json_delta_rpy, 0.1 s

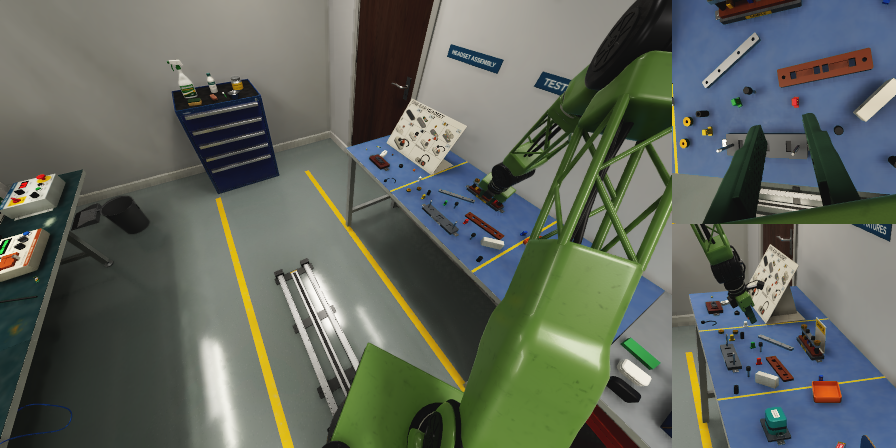R 948 -20 207, 45 -3 -89, -41 -90 -18, 36. Base. Camera 9 230 892, 58 29 -76, 45 -89 0

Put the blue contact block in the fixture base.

{"arm": {"position": {"x": 2.5, "y": -8.3, "z": -5.1}, "rotation": {"roll": -1.2, "pitch": 0.7, "yaw": -1.3}}}
